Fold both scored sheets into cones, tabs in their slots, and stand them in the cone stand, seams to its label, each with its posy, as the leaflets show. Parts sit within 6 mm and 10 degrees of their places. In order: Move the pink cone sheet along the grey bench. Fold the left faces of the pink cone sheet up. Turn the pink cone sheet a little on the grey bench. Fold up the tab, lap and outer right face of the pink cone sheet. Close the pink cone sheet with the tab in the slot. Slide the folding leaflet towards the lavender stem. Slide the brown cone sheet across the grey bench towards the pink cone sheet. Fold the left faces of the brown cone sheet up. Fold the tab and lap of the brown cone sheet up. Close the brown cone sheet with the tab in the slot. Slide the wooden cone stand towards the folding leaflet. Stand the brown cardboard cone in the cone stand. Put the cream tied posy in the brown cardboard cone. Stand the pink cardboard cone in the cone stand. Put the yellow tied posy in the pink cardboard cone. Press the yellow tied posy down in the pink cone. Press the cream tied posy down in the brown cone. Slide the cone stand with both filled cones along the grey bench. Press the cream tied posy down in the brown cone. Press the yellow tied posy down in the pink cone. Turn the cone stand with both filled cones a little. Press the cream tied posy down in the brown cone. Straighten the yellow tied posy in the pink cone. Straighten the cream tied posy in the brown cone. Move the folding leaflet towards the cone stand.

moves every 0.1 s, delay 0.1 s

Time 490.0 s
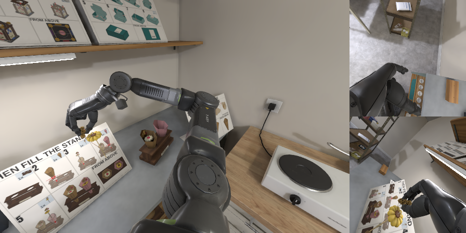C531 R419569343463593497420467450005t515535625i524554626m506555625r490541561l478541555e529557362 L382582151466566567522436574096t515512623i523396625m507394626r490459566l479461560e465555094 E424531

R523496520500509501500
R529495526500509501500
R533495531500509501500
R535495533500509500500
R535494532500508500500
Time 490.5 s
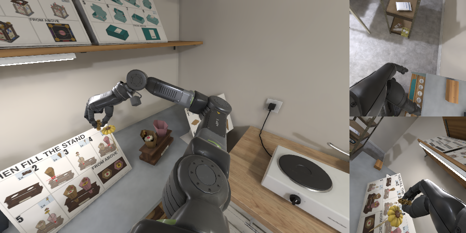C531 R433568355461592503414465463005t515535625i524554626m506555625r490541561l478541555e543561357 L382582151466566567522436574096t515512623i523396625m507394626r490459566l479461560e465555094 E424531

R534495532500508500500e524512487
R534495533500509501500e521513487
R534495533500509501500
R534495533500509500500
R534495533500508500500
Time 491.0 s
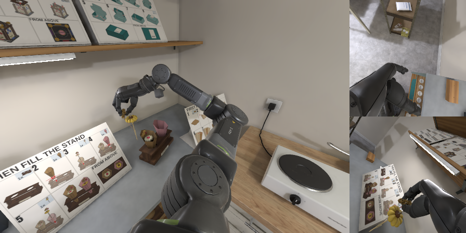C531 R451565371461592509410464477005t515535625i524554626m506555625r490541561l478541555e554567350 L382581151466566567522436574096t515512623i523396625m507394626r490459566l479461560e465555094 E424531

R531496535500508500500
R529496538500509500500
R524497540500509500500
R521497542501509501500e498503501
R516499545501509501500e494501504
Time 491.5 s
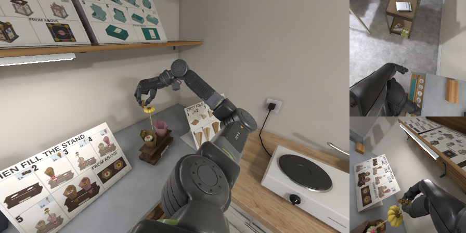C531 R467563391462591514408463491005t515535625i524554626m506555625r490541561l478541555e557568347 L382581151466566567522436574096t515512623i523396625m507394626r490459566l479461560e465555094 E424531

R511500546500509500500
R507501546500509500500
R505503547501509500500
R503506546501509501500
R502510544501509501500
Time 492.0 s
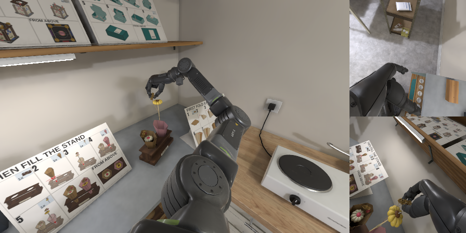C531 R473565414463591520408462505005t515535625i524554626m506555625r490541561l478541555e551565352 L382582151466566567522436574096t515512623i523396625m507394626r490459566l479461560e465555094 E424531

R501517533501509501500
R500522519501509500500
R499521507500509501500
R498517501500508501500
R498509499501505501500
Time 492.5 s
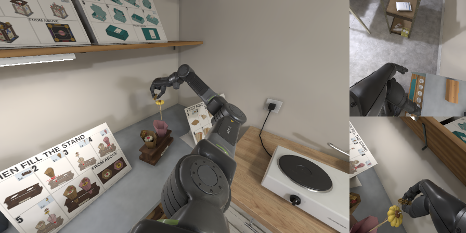C531 R474574427465590526410460519005t515535625i524554626m506555625r490541561l478541555e552566351 L382582151466566567522437574096t515512623i523396625m507394626r490459566l479461560e465555093 E424531

R498503498501502500500
hold
hold
hold
hold
